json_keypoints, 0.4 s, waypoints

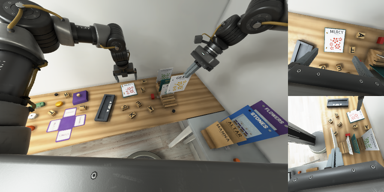R 499 -198 1088, -12 49 -86, 97 24 0, 2. L 604 131 951, 17 -2 -99, 17 -98 4, 110. Base. Camera 124 2 1402, 60 2 -80, 3 -100 0
{"right": {"points": [513.3, -256.8, 1191.4, 488.9, -200.8, 1087.5, 510.0, -195.6, 1087.6]}, "left": {"points": [583.9, 132.9, 1069.0, 615.1, 67.0, 953.7, 593.2, 195.0, 947.9]}, "base": [0.0, 0.0, 0.000]}

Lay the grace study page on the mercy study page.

{"right": {"points": [543.0, -217.3, 1212.4, 508.5, -154.7, 1115.5, 528.0, -152.8, 1111.8]}, "left": {"points": [531.1, 129.7, 1113.3, 571.1, 54.8, 1006.4, 576.5, 184.4, 996.8]}, "base": [-0.2, 0.0, 0.000]}
